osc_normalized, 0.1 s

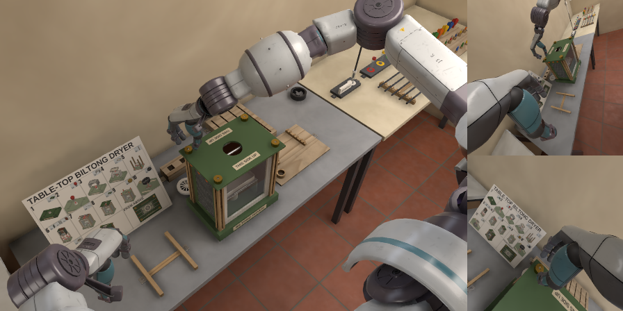R 758 120 327, -1 -1 -100, 96 27 -1, 36, tips 22 29 153, 34 86 154, 9 86 155. L 458 520 439, 0 0 -100, -70 71 0, 77, tips 21 -9 154, 30 -106 155, 6 -107 154. Base. Camera 11 572 1241, 50 -43 -75, -65 -76 0

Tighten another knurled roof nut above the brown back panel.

[-0.004, -0.056, 0.015, 0.000, -0.002, 0.027, 0.39, 0.000, 0.000, 0.000, 0.000, 0.000, 0.000, 0.000, 0.000, 0.000, 0.000, 0.000, 0.000, 0.000, 0.000, 0.000, -0.29, 0.000, 0.000, 0.000, 0.000, 0.000, 0.000, 0.000, 0.000, 0.000, 0.000, 0.000, 0.000]
